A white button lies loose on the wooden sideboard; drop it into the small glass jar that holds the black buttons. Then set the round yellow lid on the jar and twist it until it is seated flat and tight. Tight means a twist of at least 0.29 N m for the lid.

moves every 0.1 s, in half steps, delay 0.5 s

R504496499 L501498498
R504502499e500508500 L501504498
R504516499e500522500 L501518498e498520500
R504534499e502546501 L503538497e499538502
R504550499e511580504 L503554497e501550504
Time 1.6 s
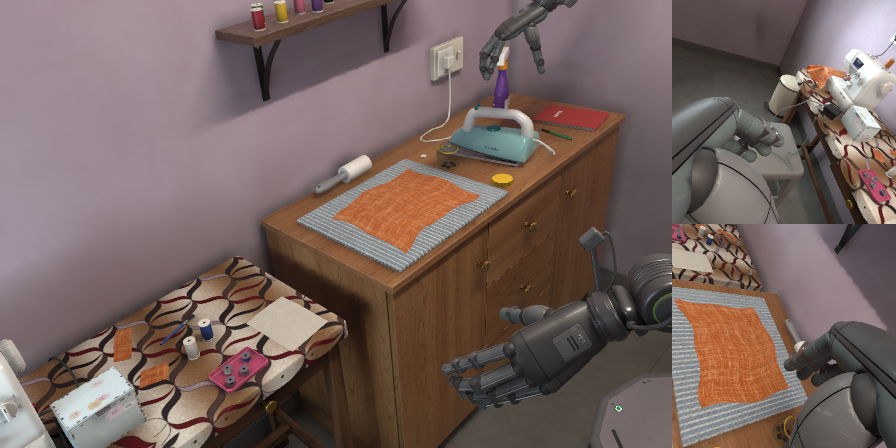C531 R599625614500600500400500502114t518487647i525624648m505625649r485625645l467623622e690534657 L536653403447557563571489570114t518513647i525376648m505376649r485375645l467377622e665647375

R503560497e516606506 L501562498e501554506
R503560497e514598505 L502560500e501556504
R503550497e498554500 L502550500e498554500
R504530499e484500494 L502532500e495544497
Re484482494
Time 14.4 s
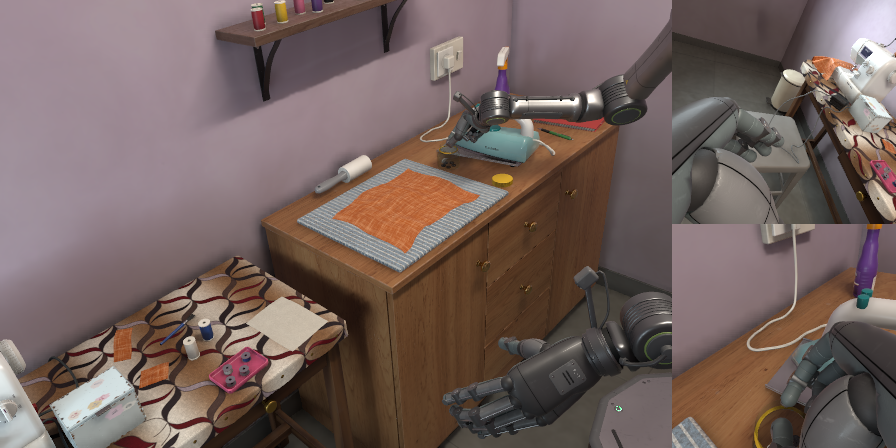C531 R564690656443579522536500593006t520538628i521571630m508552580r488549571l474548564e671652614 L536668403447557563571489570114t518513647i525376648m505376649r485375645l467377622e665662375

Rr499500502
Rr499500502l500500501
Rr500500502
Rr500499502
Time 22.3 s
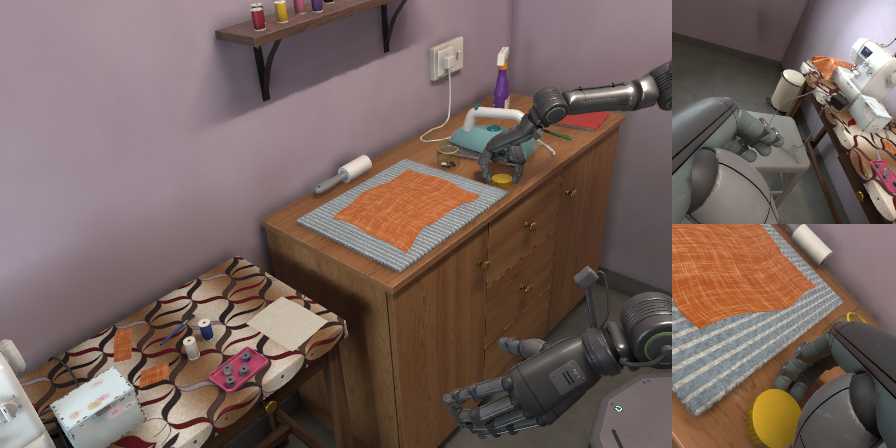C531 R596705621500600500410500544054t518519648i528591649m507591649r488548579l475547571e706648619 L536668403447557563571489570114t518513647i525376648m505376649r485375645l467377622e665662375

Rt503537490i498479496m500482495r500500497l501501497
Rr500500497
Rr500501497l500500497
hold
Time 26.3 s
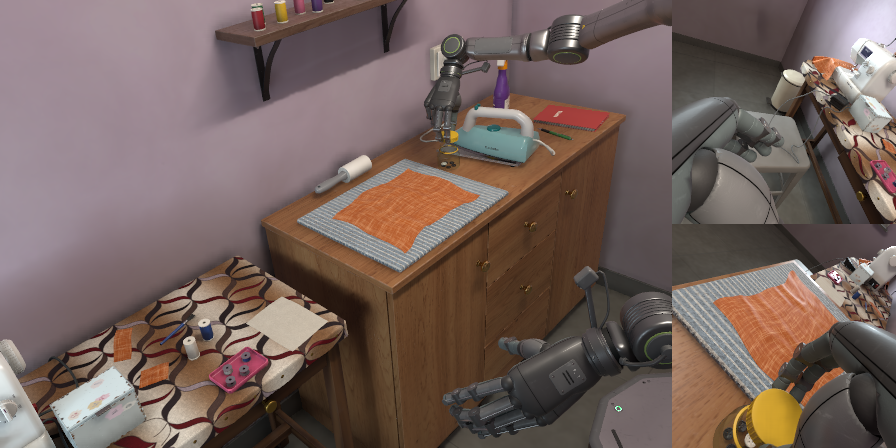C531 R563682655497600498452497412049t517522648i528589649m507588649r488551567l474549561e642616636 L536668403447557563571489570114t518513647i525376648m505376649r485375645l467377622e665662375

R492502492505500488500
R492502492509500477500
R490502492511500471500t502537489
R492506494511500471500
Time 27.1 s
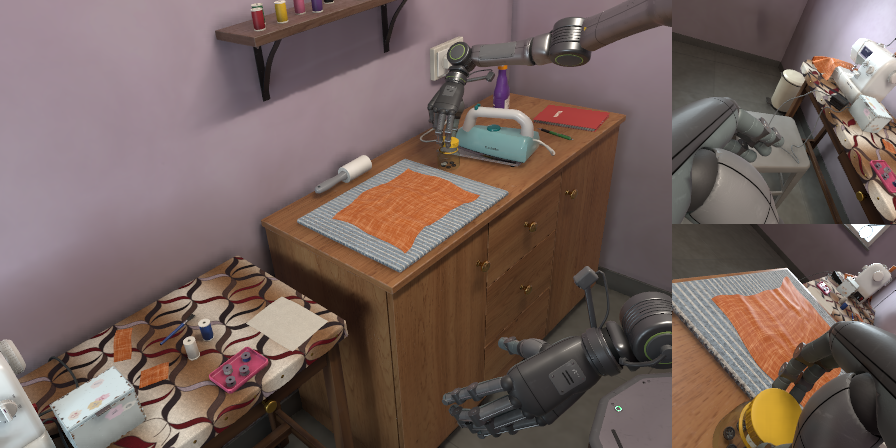C531 R564686655491599494452490413048t519522648i528589649m507588649r488551567l474549561e642617635 L536668403447557563571489570114t518513647i525376648m505376649r485375645l467377622e665662375

hold
hold
hold
hold
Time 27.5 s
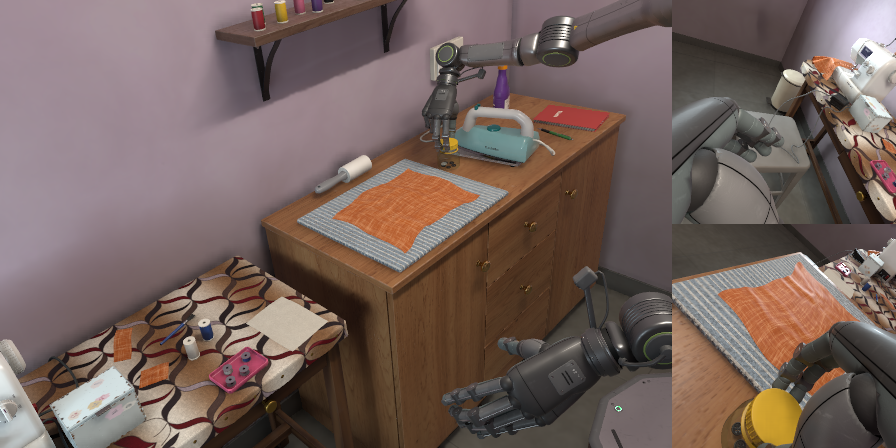C531 R563688655504600499452502412048t518522648i528589649m507588649r488551567l474549561e634615632 L536668403447557563571489570114t518513647i525376648m505376649r485375645l467377622e665662375

R503504497
R501508498502504500500
R502510500502518500500
R502510500502538500500
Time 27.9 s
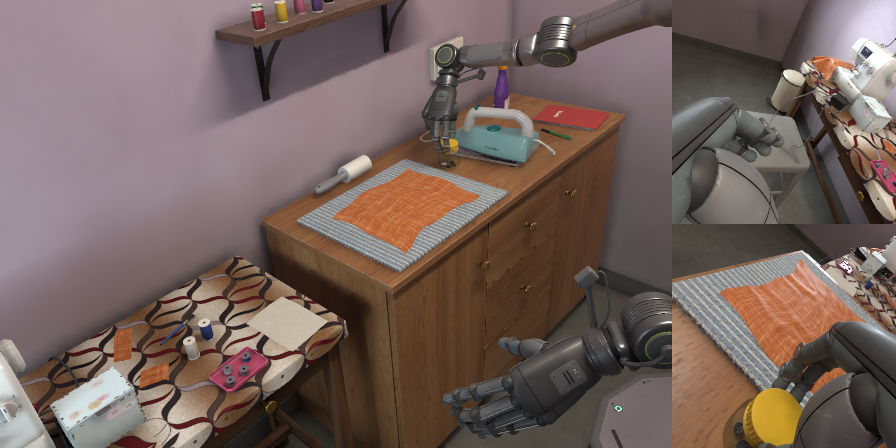C531 R563689655505600499452502412048t518522648i528589649m507588649r488551567l474549561e632615631 L536668403447557563571489570114t518513647i525376648m505376649r485375645l467377622e665662375

R504510501502558500500
R506510499500572500500
R506508499500580502500t502537489i497479495m500483495
R506508499500584502500
R503508497500582502500
R503508497500578502500
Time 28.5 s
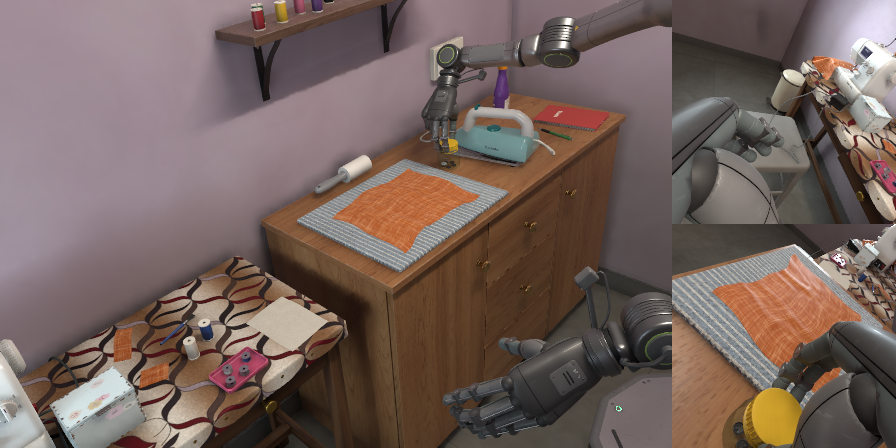C531 R563689655505600500445502417048t518522648i529589649m507587648r488551567l474549561e636616632 L536668403447557563571489570114t518513647i525376648m505376649r485375645l467377622e665662375

R503508497500576502500
R504508499500574502500
R504508499500572502500
R504508499500570502500
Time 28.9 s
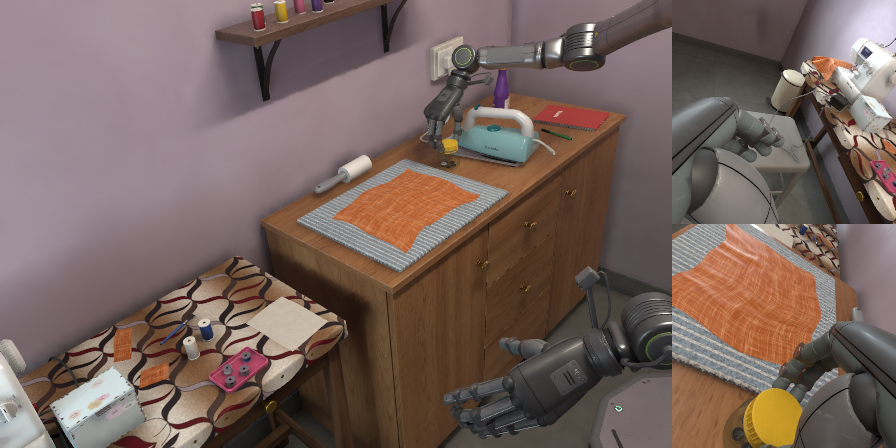C531 R563689655505600498415503447048t517522648i528588649m507587648r488551567l474549561e654623637 L536668403447557563571489570114t518513647i525376648m505376649r485375645l467377622e665662375

R504508499500572500500
R504508499500574500500t505538490i498481496
R504508499500576500500
R504508499500580500500
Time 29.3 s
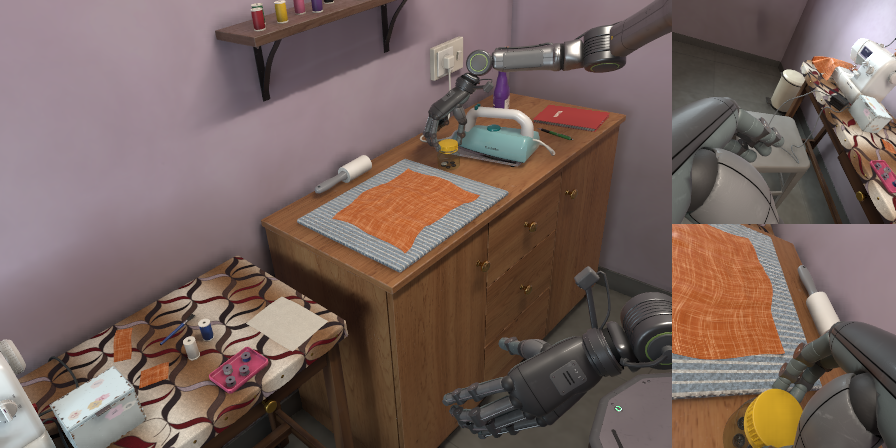C531 R563689655503600496401503489048t516521648i528588649m507587648r488551567l474549561e667626639 L536668403447557563571489570114t518513647i525376648m505376649r485375645l467377622e665662375

R504508501500584500500
R504508499500592500500
R504508501501598498500
R504508501501602498500
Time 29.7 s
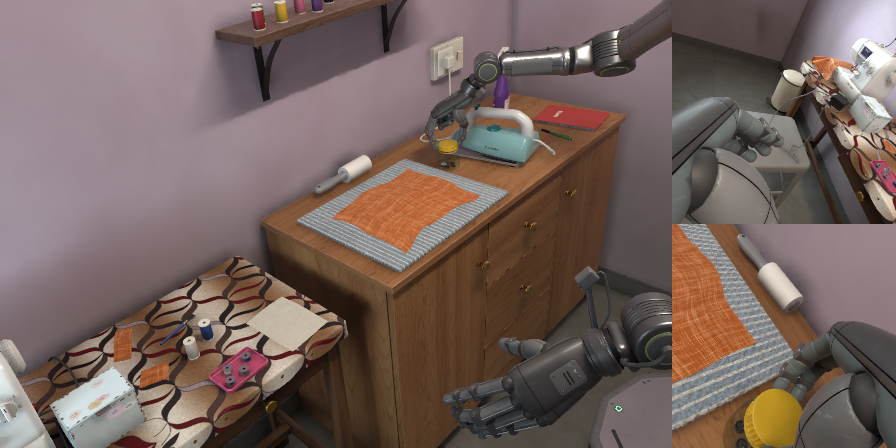C531 R563689655501600495404502529048t516521648i528588649m507587648r488551567l474549561e672629637 L536668403447557563571489570114t518513647i525376648m505376649r485375645l467377622e665662375

R506508499500602498500
R506508499500602498500t505538489
R506508499500604498500
R506508499500604498500
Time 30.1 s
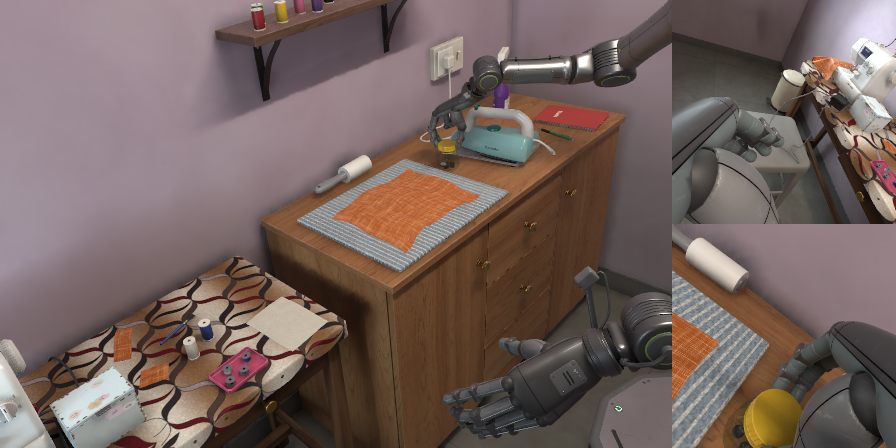C531 R563689655498600495428502569048t517521648i528588649m507587648r488551567l474549561e670635632 L536668403447557563571489570114t518513647i525376648m505376649r485375645l467377622e665662375

R505508497500604498500
R505508497500596498500
R505508497500582498500
R505508497500562498500
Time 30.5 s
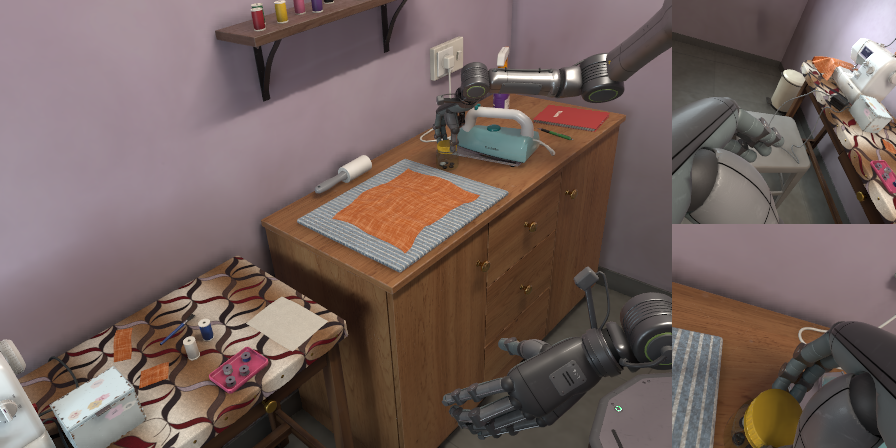C531 R563689655495600496477502597048t517521648i528588649m507587648r488551567l474549561e659641624 L536668403447557563571489570114t518513647i525376648m505376649r485375645l467377622e665662375

hold
R505508497500518498500
hold
hold
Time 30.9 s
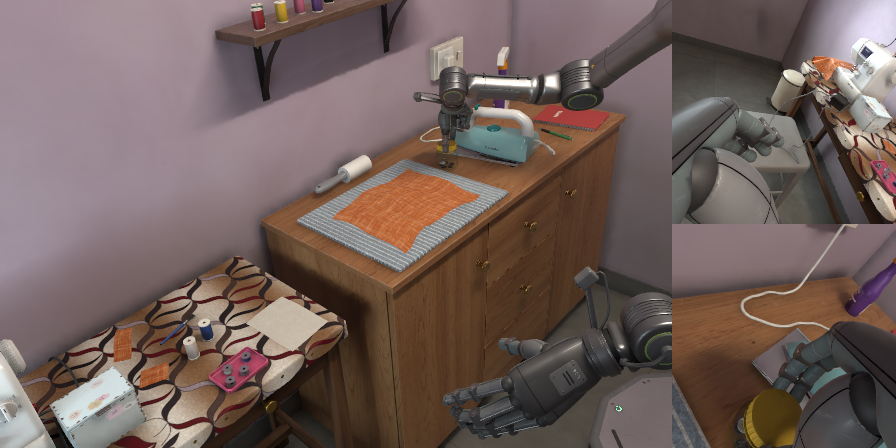C531 R563690655493600499534503594048t518521648i528588649m507587648r488551567l474549561e643640616 L536668403447557563571489570114t518513647i525376648m505376649r485375645l467377622e665662375

R506508499498500499500
hold
hold
Rm500485496
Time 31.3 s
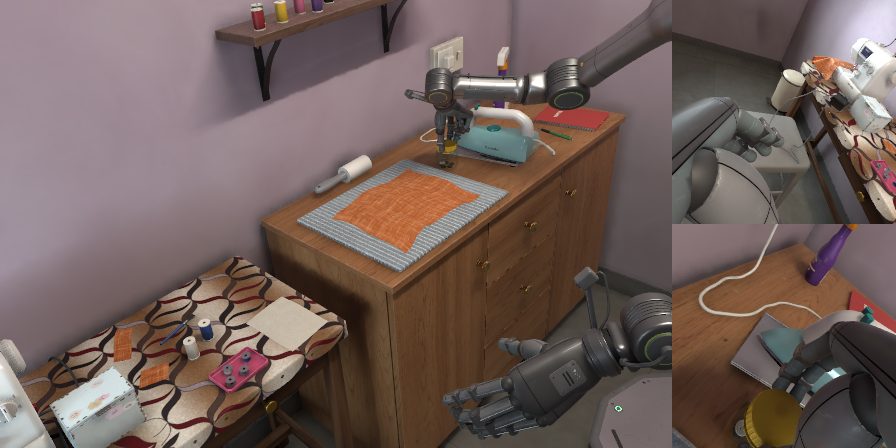C531 R563690655494600502558502581048t518521648i528588649m507587648r488551567l474549561e635637614 L536668403447557563571489570114t518513647i525376648m505376649r485375645l467377622e665662375

Lr500501500
Li501500500m501500500r500521501l500506503
Li502500500m502500500r501556487l503537507
Li503500500m502500500r503573452l508570486
Lm502500500r503550440l508567452
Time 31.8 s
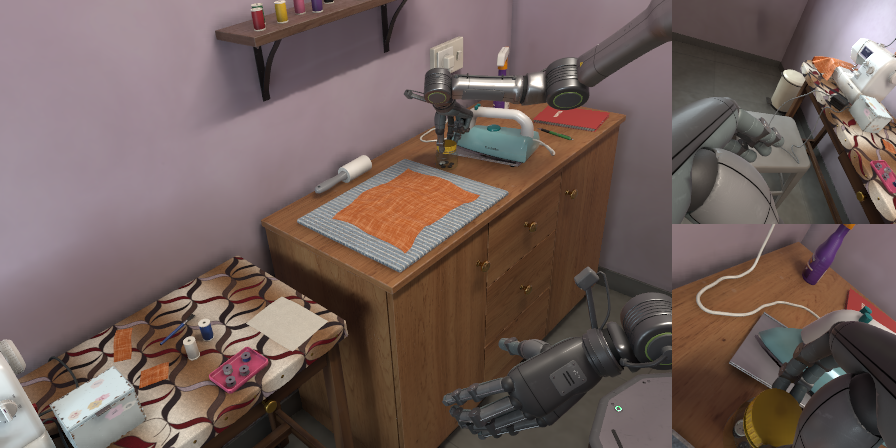C531 R563690655495600502558502581048t518521648i528588649m507587648r488551567l474549561e634637613 L536668403447557563571489570114t518513647i525376648m505376649r485375645l467377622e665662375

Lr502519452l504535446
Lr501502479l500507465
Ll501499490
R506506499498498500500 L500498502t500499500i500504501m500501500r500500497l501499495
R503488497498478500500 L497498515502504501500t500496501i500507501m500505500
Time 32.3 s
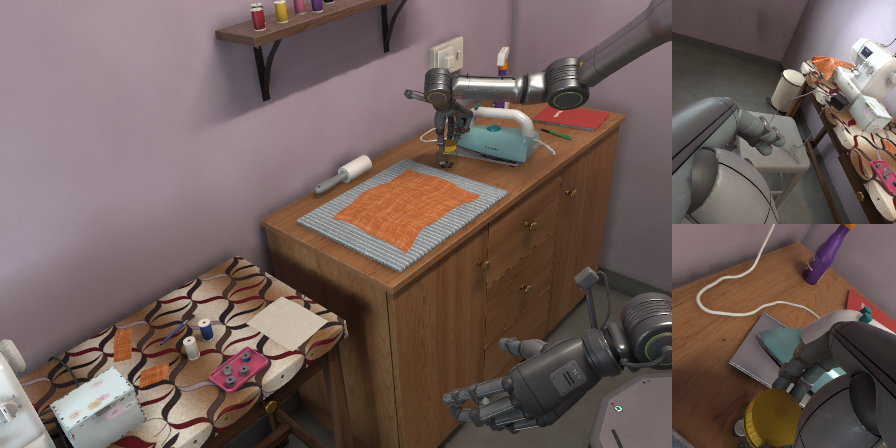C531 R563690655495600502558502581048t518521648i528588649m507587648r488551567l474549561e634637613 L536668403447557563571489570114t518513647i527376649m506376649r486433629l470418628e665662375

R501466498498456499500 L493498530505508505500t500492501i500510500m500508500
R498446490500436500500 L485498549510512506500t500490501i500510500m500510500
R493432479500426500500 L482498562512516507500t500489500i500510500m500511500
R485436456500422500500 L476498572514520509500t500490500i500505500m500511500
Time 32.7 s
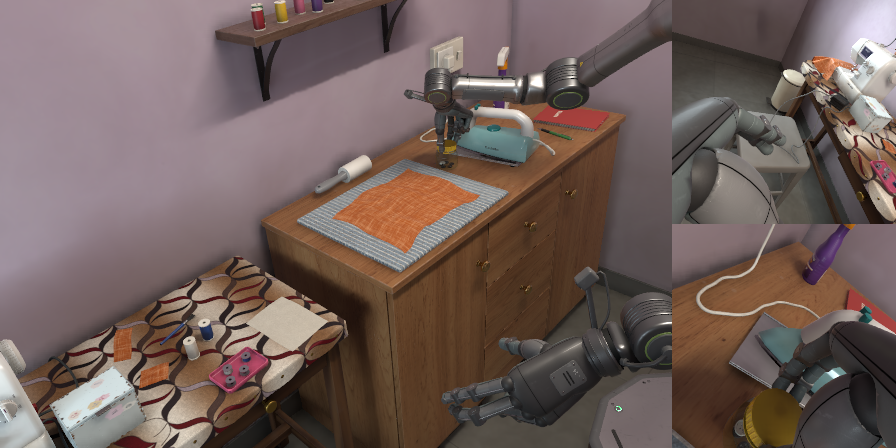C531 R563690655495600502558502581048t518521648i528588649m507587648r488551567l474549561e634637613 L536668403447557563571489570114t518513647i528376648m508376649r488452581l474455574e665662375

R476444432500422500500 L475498576517522510500t500491500i500504500m500505500
R463456404500422500500 L472498581517522510500t500496500i500504500m500505500
R455466381500422500500 L472500581517522510500t500498500i500501500m500502500
R450470366498422500500 L472498583517522510500t500488500i500506500m500507499r500500497l500500498
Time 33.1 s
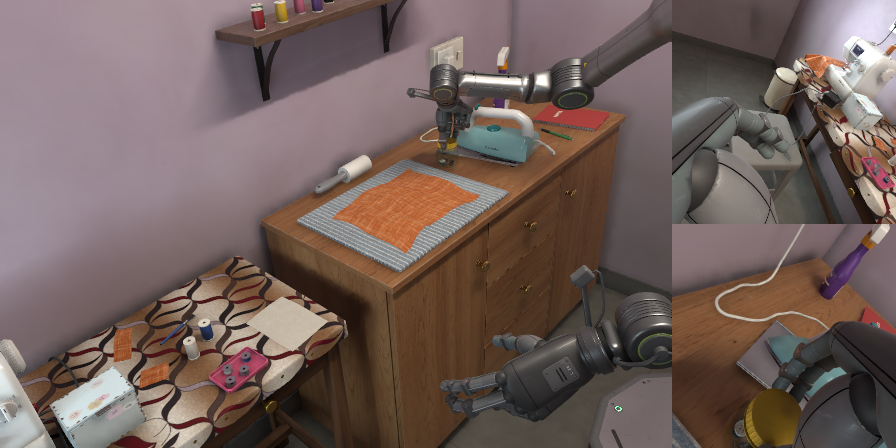C531 R563686654495600500541502591049t518522648i528589649m507588649r488551567l474549561e640638616 L535668407448554566574489567102t518505648i528387649m508383649r488452579l475453571e664663377

R448472360498422500500 L472498581517522510500t500499500i500501500m500502500r500500499l500501500
R448470358498422500500 L472498581517522510500t500493500i500504500m500504500r500500499l500500499
R446472359499422502500 L472498583516522508500t500505500i500498500m500498501r500500501l500500501
R446472359499422502500 L472498583516522508500i500499500r500500501
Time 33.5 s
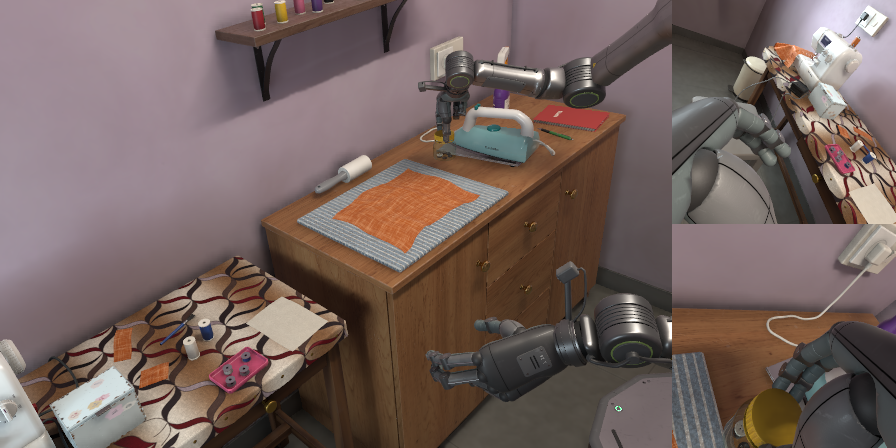C531 R559677645496600498497502600049t518522648i528589649m507588649r488551567l474549561e647640619 L530667420454545576582487556083t518494648i528394649m508393649r488452579l475453571e659665384

R446472359498420500500 L472498583517522510500m500498500
R448472358498420500500 L472498583517522510500
R448472358498422500500 L472500583517522510500
R448472358498422500500 L472498583517522510500
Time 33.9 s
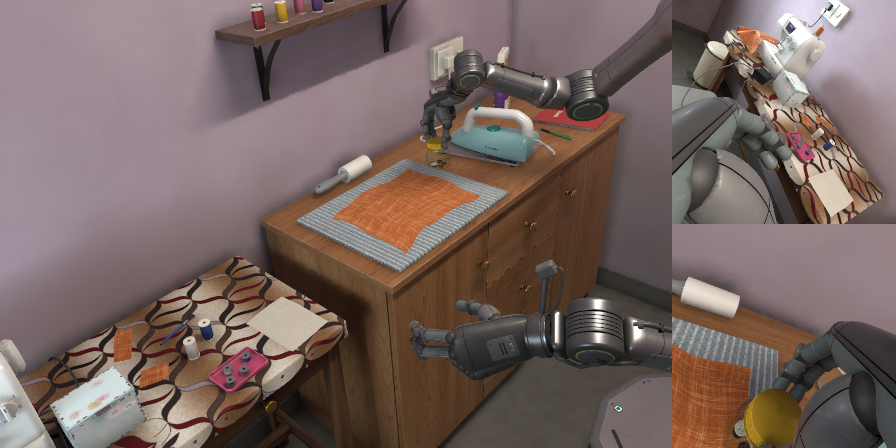C531 R551672622498600496454502589049t518522648i528589649m507588649r488551567l474549561e646646611 L525667435462535586589488544073t518489648i528398649m507398649r488452578l475454570e653665392

R446472359498422500500i497479495m500483495 L472498583517522510500
R446472359496422501500 L472498583516522508500
R446472359496422501500 L471498585516522508500
R446472359496422501500 L473498585514522509500
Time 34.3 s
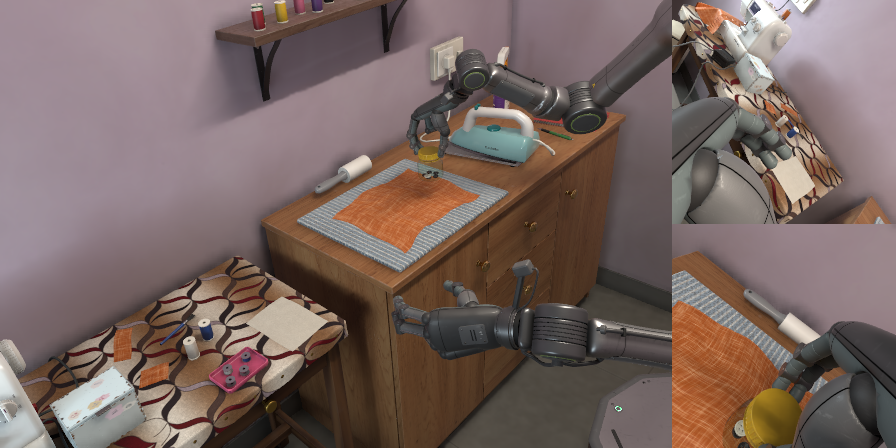C531 R542668599500600495419502559049t518522648i528589649m507588649r488551567l474549561e641650601 L521666449472525593595489531078t518492648i528397649m508396649r488452578l474453571e645665400

R447472356498420500500 L473498585514520509500
R447470356498420500500 L476496580513518509500
R447470356498422500500 L480496579512516507500
R447470356498422500500 L485496576510512506500
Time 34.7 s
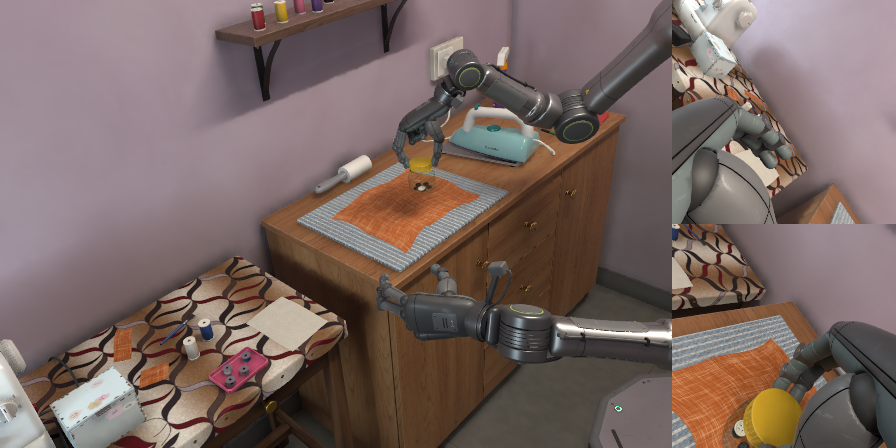C531 R533664575502600496402503517049t518522648i528589649m507587649r488551567l474549561e631650590 L516666464484514598598493517078t518492648i528397649m508396649r488452578l474453571e636662408

R447472356498422500500 L492498572505508505500
R448472360498424499500 L498498568
R452472366498426499500 L503496563500502502500
R460474384498436500500 L506496558
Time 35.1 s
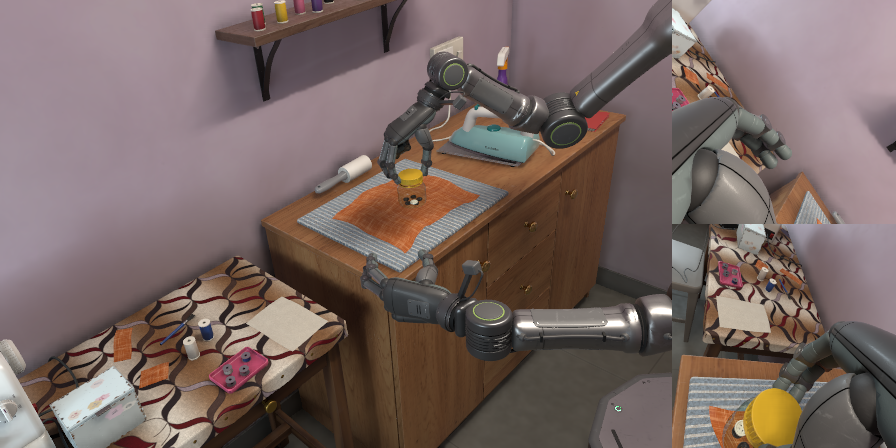C531 R524660552504600497404503472049t518522648i528589649m507587649r488551567l474549561e619646578 L511666478496504600600497504078t518492648i528397649m508396649r488452578l474453571e624655416

R470478407498450500500 L505496554
R484486442498468500500 L506496552
R493492471 L506496552
R500496492 L507498546
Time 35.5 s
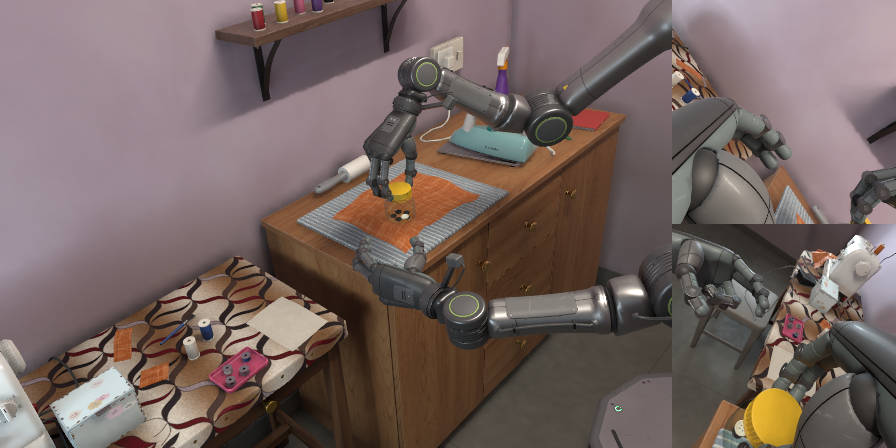C531 R515655529505600498426503433049t518522648i528589649m507587649r488551567l474549561e605636564 L509665491501500600600500499078t518492648i528397649m508396649r488452578l474453571e616650424

L506496542
L505496530
L505496519
hold
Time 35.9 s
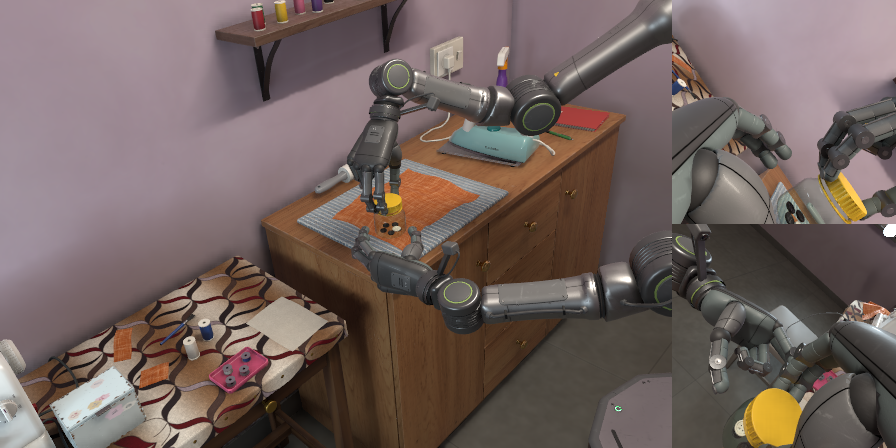C531 R509652512506600500451503413049t518522648i528589649m507587649r488551567l474549561e594624553 L509665500502500600600500498078t518492648i528397649m508396649r488452578l474453571e615648430

hold
hold
hold
L504496499
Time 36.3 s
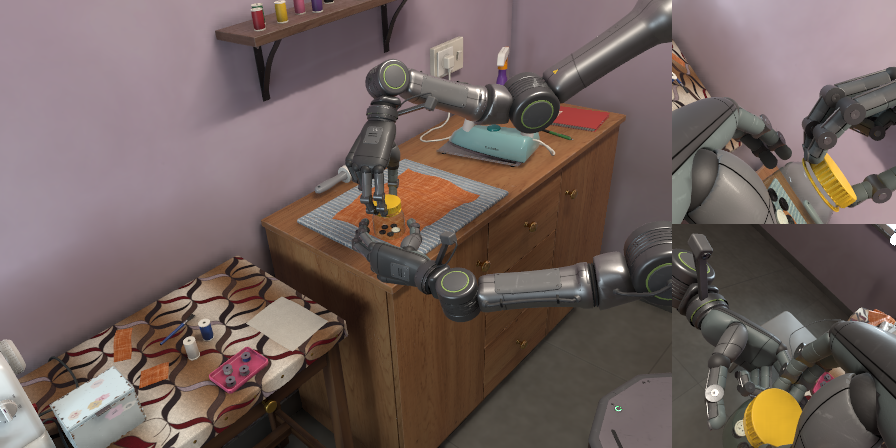C531 R509652511506600499453502412049t518522648i528589649m507587649r488551567l474549561e593622553 L509665508502500600600500498078t518492648i528397649m508396649r488452578l474453571e614647434

hold
hold
R504496499
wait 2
Rt503537490i499479495 Lt500498500i500502500m500503500
Lt500496500i500504500m500505500
Li500504500m500505500
Lt500496500i500504500m500505500
Lt500497500i500505500m500505500
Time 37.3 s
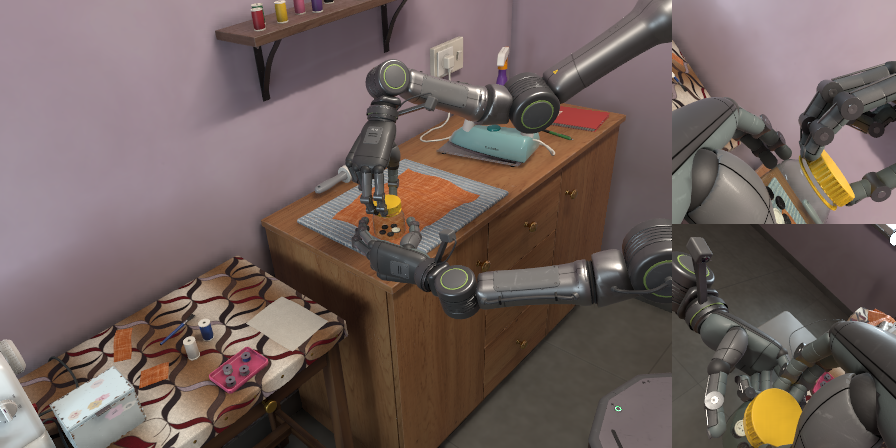C531 R509652511506600499453502412049t518522648i528589649m507587649r488551567l474549561e593623553 L509665509502500600600500498078t518492648i528397649m508396649r488452578l474453571e614647435

Lt500497500m500505500
Lt500502500i500505500m500505500
Li500505500m500505500
Li500505500m500500499
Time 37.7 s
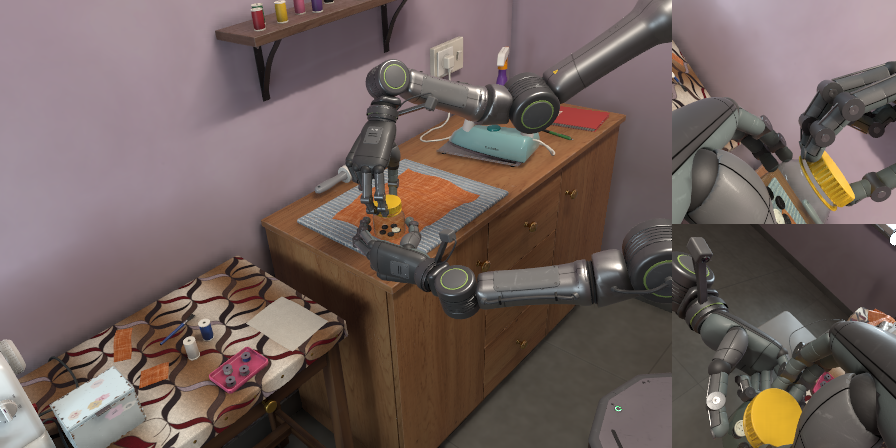C531 R509652511506600499453502412048t518522648i529588649m508587649r488551567l474549561e593623553 L509665509502500600600500498070t518489648i528401649m507401649r488452578l474453571e614647435

Lt500495500i500502500m500502500
Lt501479498i499508499m500508498r500500498l501500498
Lt502466494i499515497m500515496r500500496l501500497
Lt502462492i499519496m499518495
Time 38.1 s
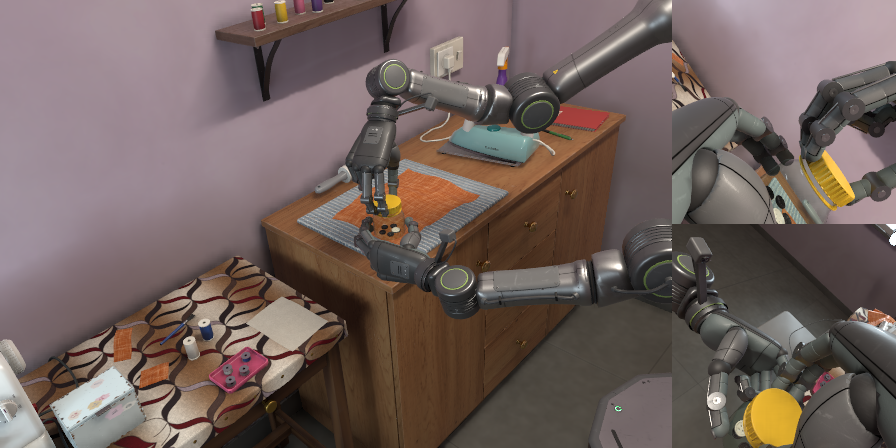C531 R509652511506600499453502412048t518522648i529588649m508587649r488551567l474549561e593623553 L509666509502500600600500498065t518489648i528406649m507407649r488452578l474453571e614647435

Lt503461491i499522495m499521494r500500496l501499497
Lr500500497l501499497
Li498521496r500500497l501499497
Lr500499497l500500497
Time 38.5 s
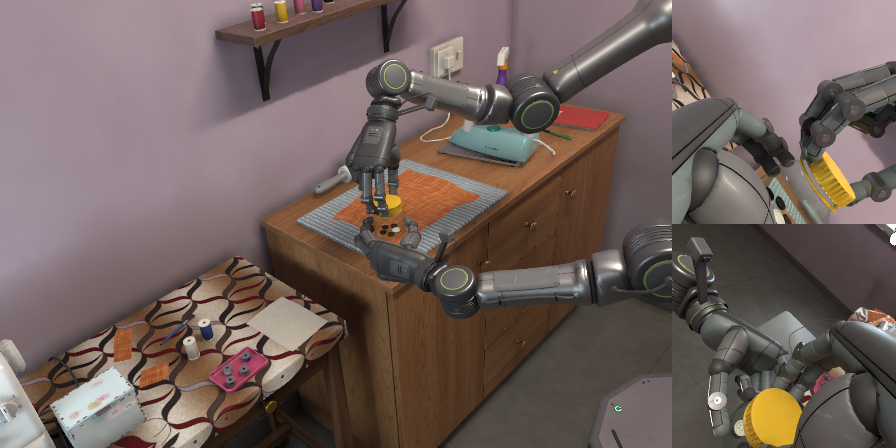C531 R509652511506600499453502412048t518522648i529588649m508587649r488551567l474549561e593623553 L509666509502500600600500498061t518487648i528408649m507408649r488452577l475453570e614647435

hold
Lt503460492r500499497l500500497
hold
L506494499r499499497l500499498
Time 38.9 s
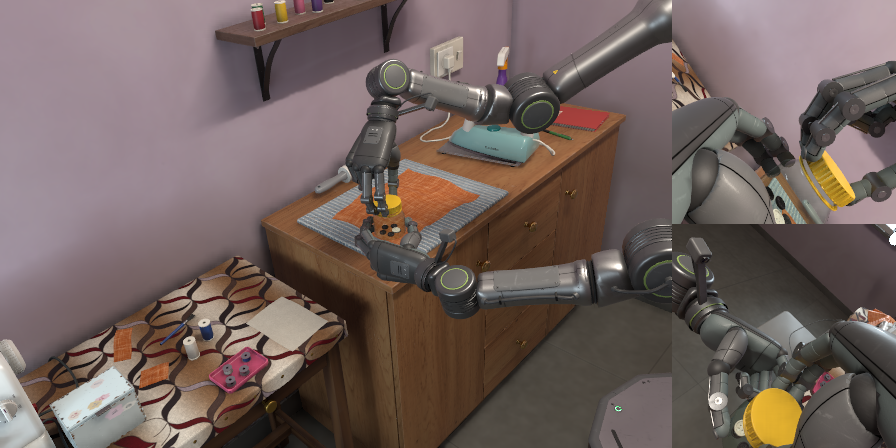C531 R509652511506600499453502412048t518522648i529588649m508587649r488551567l474549561e593623553 L509666509502500600600500498060t518486648i529409649m507409649r488452573l475452566e614647435

L508492498
Rt504538490
L508492498r500498499l500499499
hold
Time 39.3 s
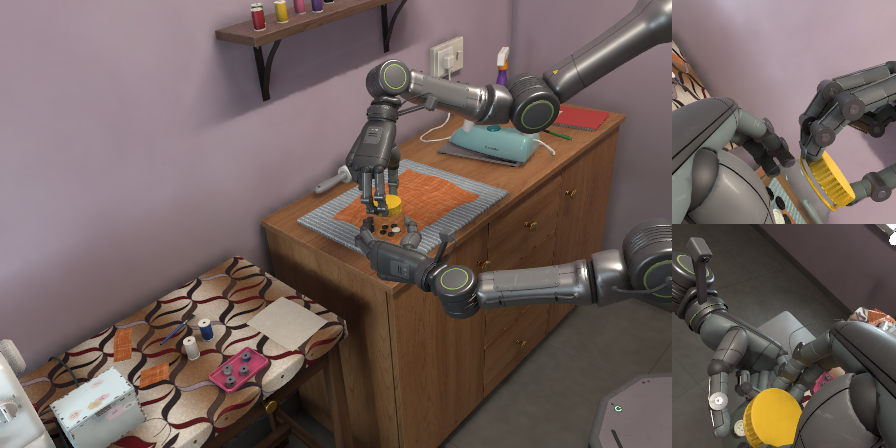C531 R509652511506600499453502412048t518522648i529588649m508587649r488551567l474549561e593623553 L509666509502500600600500498060t518486648i528409649m507410649r489451569l475452563e614647435

hold
hold
R502500501500518500500
R502500501500538500500
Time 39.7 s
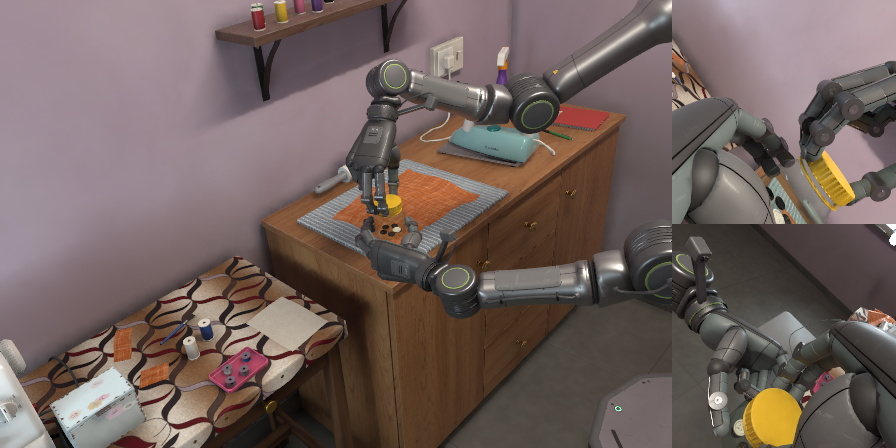C531 R509652511506600499453502412048t518521648i529588649m508587649r488551567l474549561e593623553 L509665509502500600600500498060t518486648i528408649m507409649r488451567l474451561e615647435

R504500501500562500500
R504500501500580502500
R504500499500592502500
R504500499500598502500
R504500499500600502500
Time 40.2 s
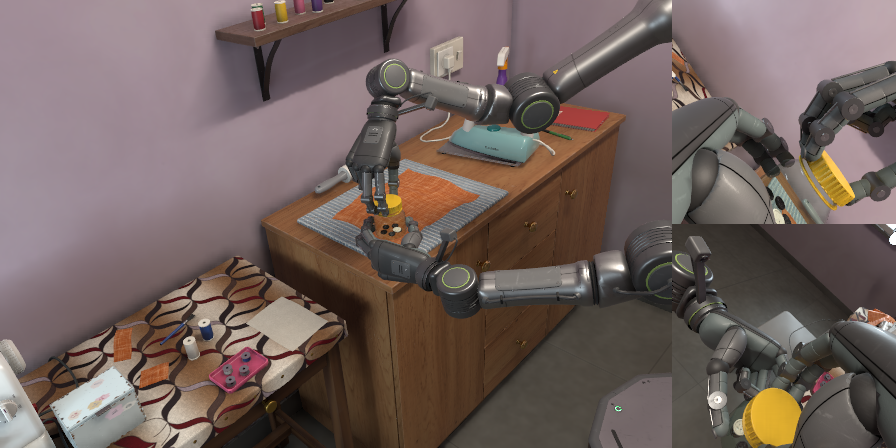C531 R509652511506600499451502413048t519521648i529588649m508587649r488551567l474549561e594623553 L509665509502500600600500498060t518486648i528408649m507409649r488449567l474451560e615648435

R502500500500602502500
R502500500500602502500
R502498500502600501500
R504500499502600501500t505539489i496481495
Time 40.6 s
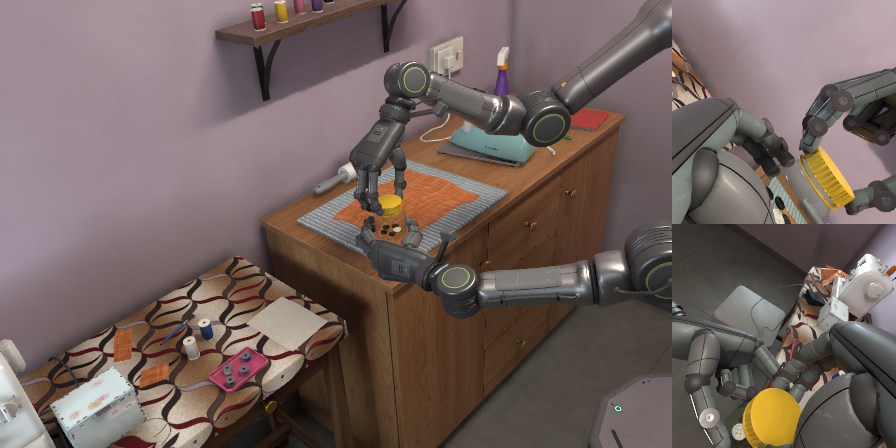C531 R509652511505600497421502439048t518521648i529588649m508587649r488551567l474549561e600632550 L510665509502500600600500498060t518486648i528408649m507409649r488449567l474451560e615648435

R504498499502600501500
R504500499502600501500
R504500499502600501500
R504500499502600501500
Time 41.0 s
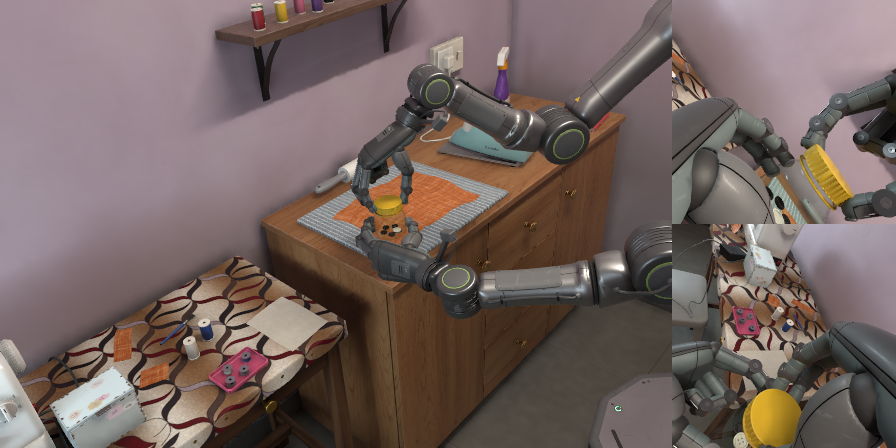C531 R509652511503600494400502492048t518521648i529588649m508587649r488551567l474549561e606638539 L509665508502500600600500498059t518486648i528408649m507409649r488449567l474451560e615648435

R504498499502598501500
R502498500504586501500t510539489
R502498500504570501500
R504498501502546501500t516538489m498482494
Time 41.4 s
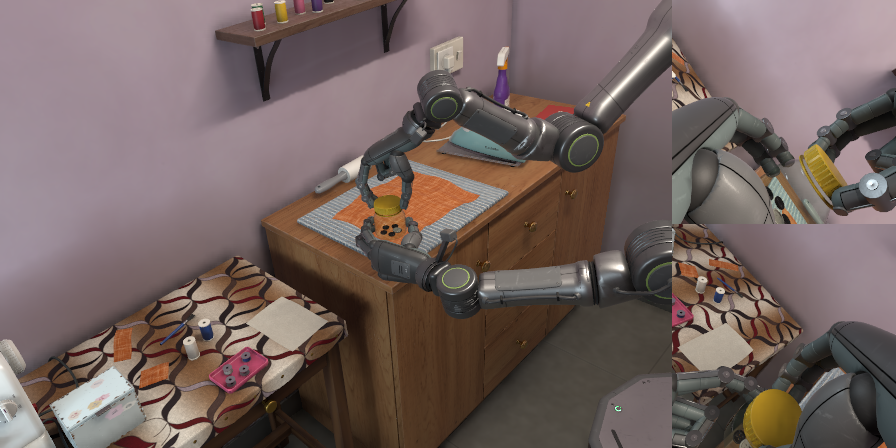C531 R510652511500600493412503547049t518521648i528588649m508587649r488551567l474549561e607636526 L509665508502500600600500498059t518486648i528408649m507409649r488449567l474451560e615648435

hold
R505498503500512500500t518538489
R502500501
R502500501t520539489
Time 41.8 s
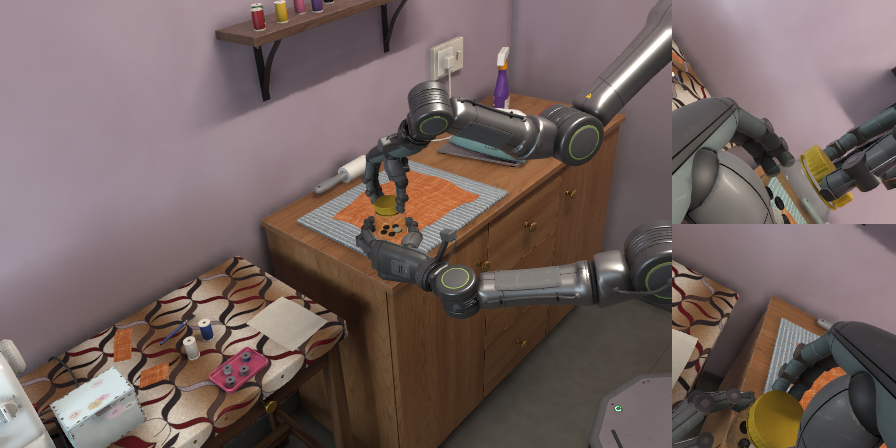C531 R510652511496600495449503586048t511522647i528587649m508588649r488551567l474549561e603627519 L510665509503500600600500497059t518485648i528408649m507409649r488449567l474451560e615647435

hold
R502500501500498500500 Lt501481498i499512498m500512497
R502500501500484500500 L503496497t500501500i500501500m500501500
R502500501500480502500t519539488i497481495 Li500499500m500499500
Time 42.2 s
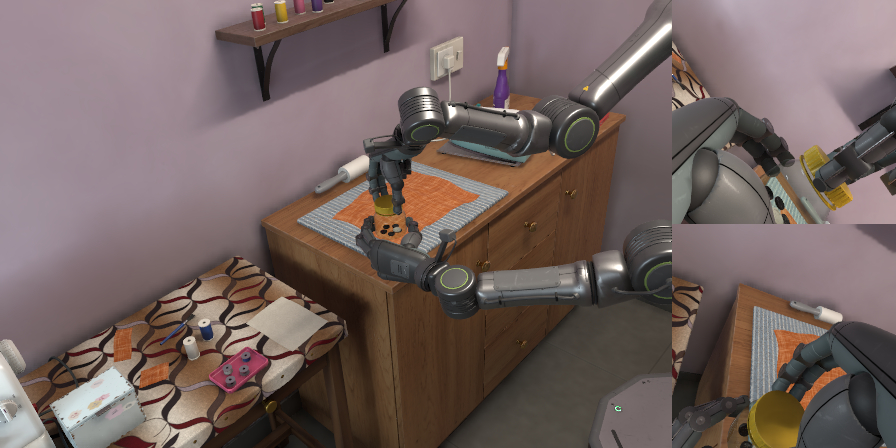C531 R510652511495600497465502594048t510522647i528587649m507588649r488551567l474549561e600623518 L510665509504500600600500496059t518485648i528408650m507408650r488449567l474451560e614647435

Lt500501500
R502498501500494502500t505539489m500488497 Li500501500m500500499
Rt498539489 Lt500501500i500502500
Rt495538490 L505496485t500505500i500499500m500497499r500500501l500500501
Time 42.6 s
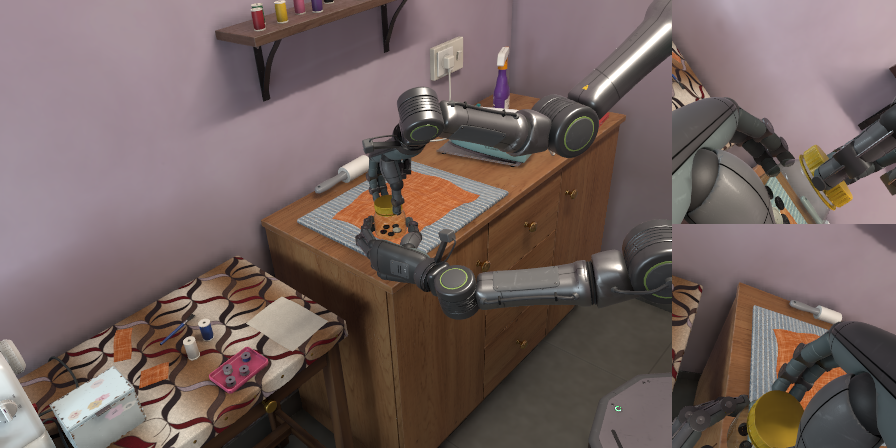C531 R510652511496600497464502593048t512521648i528587649m507588649r488551567l474549561e600622518 L510665508504500600600500496060t518485648i528407650m507408650r488449567l474451560e614647435

Rt495539489 L503492462t500507500i500495499m500493499r500503504l500501502
R509500519 L503488436t500507500i500491499m501489499r500502508l501502506
R521506546500502500500 L501484418t500507500i500489499m501489499r500500505l501501504
R536514584t498538489i499479495m501486495 L501484409t500508500i500490500m500490500r500500503l501501506
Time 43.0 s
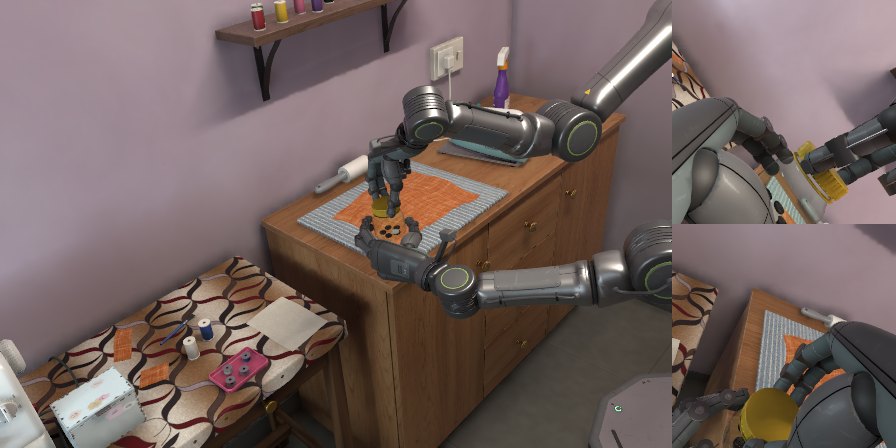C531 R510652511496600496456502590047t530521648i526588649m506583648r488551567l474549561e602625518 L509665508503500600600500497066t518487648i528403650m507405650r488449567l474451560e614647435

R548522616500504500500 L501484407t500509500i500491500m500492500r500500502l501501505
R555526635 L502484413t500506500i500495500r500500502
R559526644500504500500 L503486425r500500502l500500502
R559526644t500538490 L502488446r500500502l500500501
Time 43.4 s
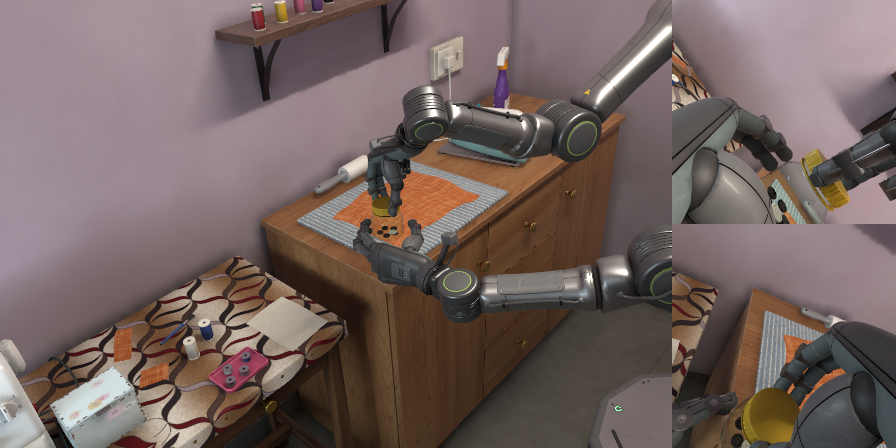C531 R510652511496600496456502590048t524521648i527589649m506585649r488551567l474549561e602626518 L509664504502500600600500498078t518493648i528398649m507397649r488452571l474452563e616649432

R559526644502504500500 L503492468r500500502
R559528644 Lr500500502
R559528644502504500500 Lr500501502
R559528644500504500500
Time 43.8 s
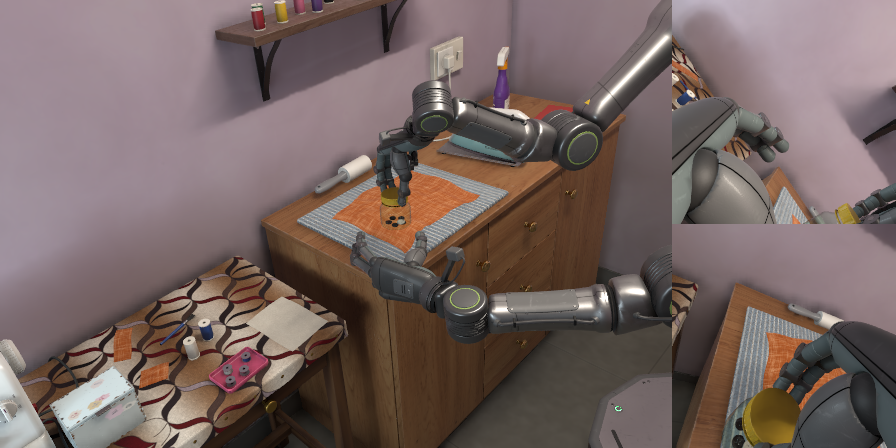C531 R516656528495600496457502590048t521521648i527589649m507586649r488551567l474549561e607636528 L509662488502500600600500498099t517503648i528386649m507386649r488451575l475453570e618651422

R559526644500504500500t501538489i499480495
R561526644500504498500
R561526642501504498500
R559526642502504500500
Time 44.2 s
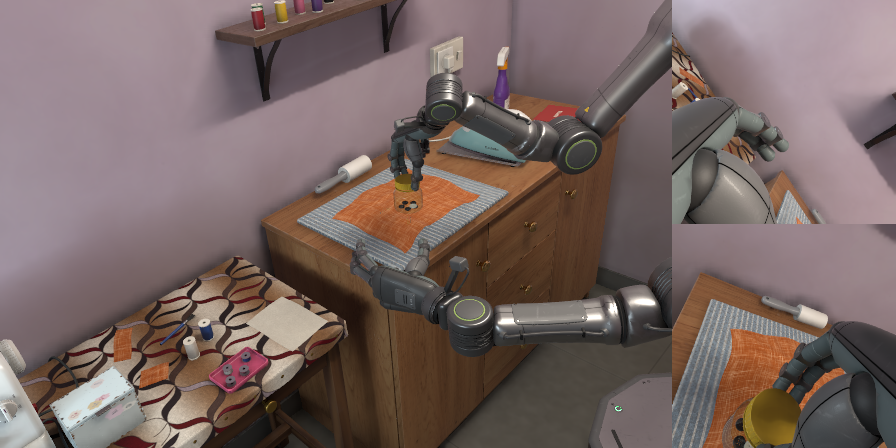C531 R525661552495600496459502591048t520521648i528588649m507586649r488551567l474549561e614646545 L509661481502500600600500498100t517504648i528385649m508386649r488451577l475453571e618651417

R559526642502504500500
R559526642500504500500
R559526642500504500500
R561524642500504500500
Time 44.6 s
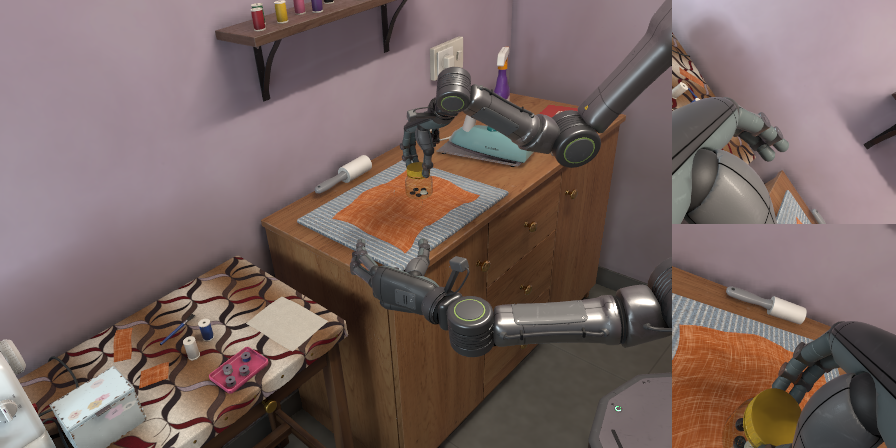C531 R534666576495600496461502592048t518521648i529588649m507587649r488551567l474549561e623652566 L509661481502500600600500498100t517504648i528385649m508386649r488452579l475453571e618651417

R561524642500504500500
R561524642
R559524642500504502500
R558526638500504502500
